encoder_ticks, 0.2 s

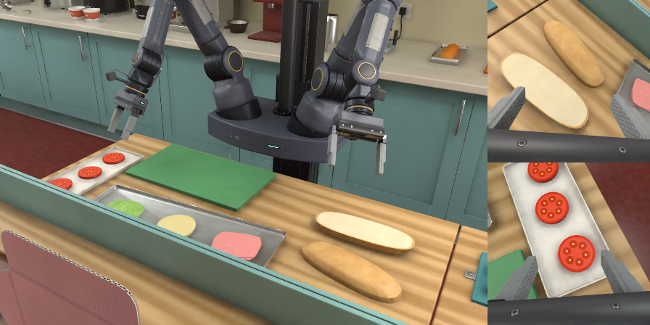R joints 10 18 1 121 97 -19 81, 485 -306 92, 53 -13 -84, -33 -94 -6, 77. L joints 42 4 20 123 87 -12 94, 458 407 158, 66 24 -71, 53 -82 21, 104. Torso joints 483. Base. Camera 1385 649 642, -77 -45 -46, -50 86 1
2159,2251,2057,3424,3155,1832,2965,77,2530,2094,2277,3449,3043,1916,3112,104,483,0,0,2048

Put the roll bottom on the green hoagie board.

2139,2306,2056,3374,3197,1751,2996,77,2534,2149,2320,3409,3083,1798,3156,104,483,0,0,2048
